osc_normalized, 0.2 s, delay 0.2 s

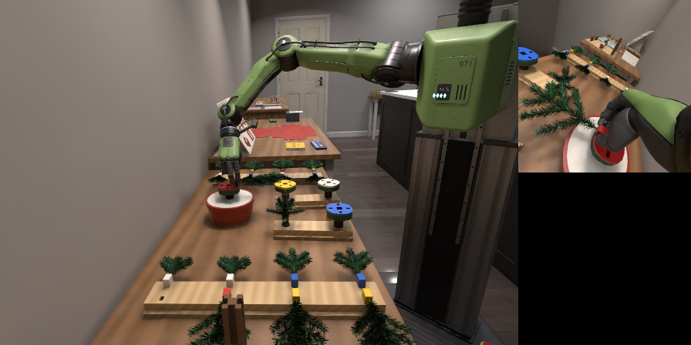R 442 -477 854, -2 6 -100, 74 67 3, 13, tips 15 33 124, 24 61 125, 7 61 126, -10 43 56. Base. Camera 963 215 1170, -63 -71 -32, -73 68 -5

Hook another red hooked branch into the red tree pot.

[0.000, 0.000, 0.000, 0.000, 0.000, 0.000, 0.51, 0.000, 0.000, 0.000, 0.000, 0.000, 0.000, 0.000, 0.000, 0.000, 0.000, -0.011, 0.033, 0.000, 0.000, 0.000]
